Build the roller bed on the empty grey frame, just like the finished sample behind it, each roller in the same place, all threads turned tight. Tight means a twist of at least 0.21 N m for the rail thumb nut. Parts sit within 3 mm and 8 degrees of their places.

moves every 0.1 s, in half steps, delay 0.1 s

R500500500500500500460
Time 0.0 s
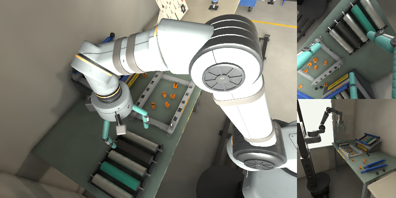C553 R464630315500600500453499412128e520544300

R504510513500498500460
R508524531500494500460
R516542555500490500460
R521556575500486500460
R525564585500484500460
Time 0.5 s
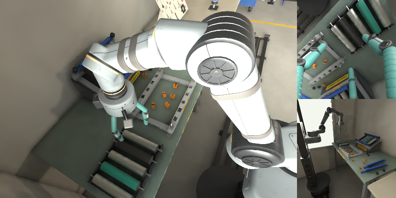C553 R466637323500600500459500409101e520545304

R527566586500484500460
R527566586500484500460
R525564585500484500460
R524564586501484501464
R525566588501484501500
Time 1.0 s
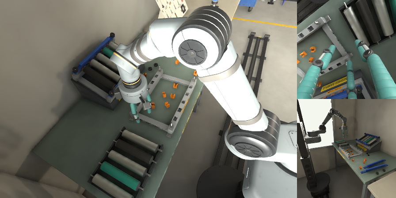C553 R473655347500600499473500404056e517550320

R527566586500484500500
R525566588500484500500
R524566586501484501500
R524564583501484501500
R523568576501484501500
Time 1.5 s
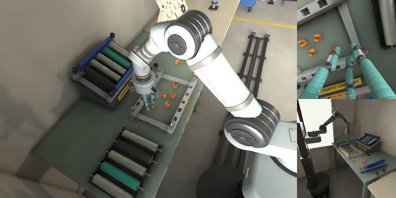C553 R480673371500600499489499401034e514560340

R518572566501484501500
R513564547501488501500
R504546521501494501500
R501526504503496500500
R499508499
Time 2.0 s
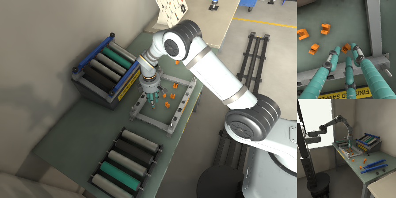C553 R484690384500600499499499400034e513574355

hold
hold
R500502500
R500512503499502501500
R499522504499502501493
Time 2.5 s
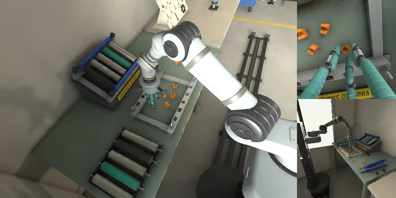C553 R484690384500600500500500400034e513574355

R499526504
R499522501
R500512500
R500502500
hold
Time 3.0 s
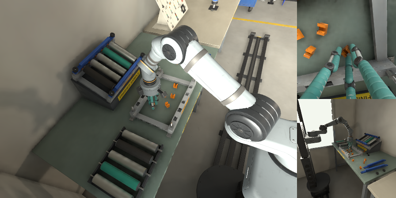C553 R483695385500600500499500400027e512578357

R500500500501500501486
R500500500
hold
hold
hold
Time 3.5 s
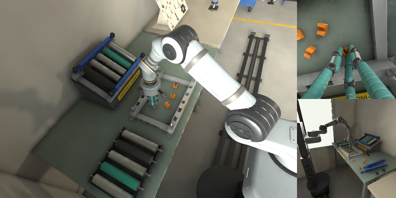C553 R483695385499600500499500400020e512578356

hold
R500500500500500500492
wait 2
R497482500499506499500
R489464500499514499500
R467448499501526499500
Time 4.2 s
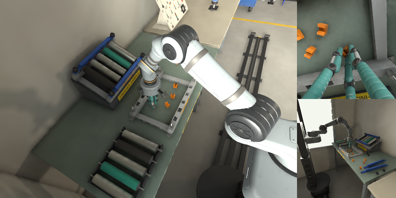C553 R483694385499600500497500400019e512577356

R445442496501536499500
R429444494501540499500
R425456496500538500500
R438478497500532500500
R452500500500526500500
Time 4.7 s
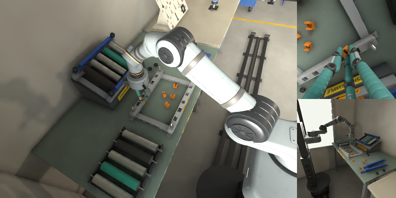C553 R468680383501600500466500406019e508577351

R472514500499516501500
R489520500500510503500
R499514501
hold
hold
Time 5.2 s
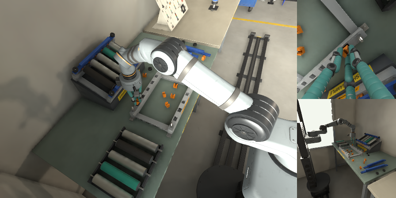C553 R462682383500600500453500412019e504584351

hold
R499502499
R500504497
R500506497501498499500
R499506499
R499508499
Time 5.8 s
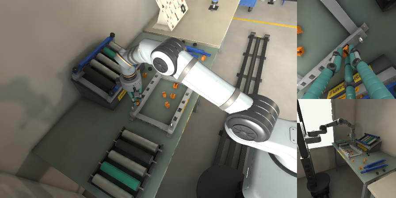C553 R462683383500600500453500412019e504584350

R500510500
R501510501
R501510501
R500510500
R500510500
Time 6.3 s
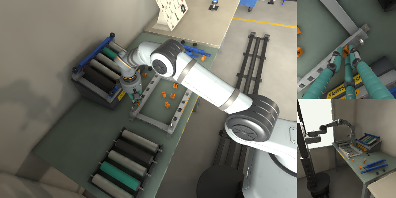C553 R462685383501600501454501411019e503585350

hold
hold
R500502500500500500511
hold
hold
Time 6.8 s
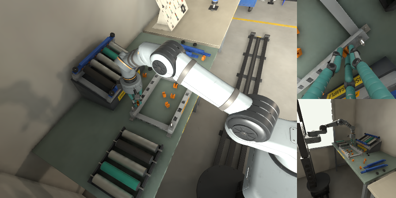C553 R462686383500600501454501411021e503586351

hold
R499496501
R501478501500502500500
R511462506500504500503
R540462520500508500500
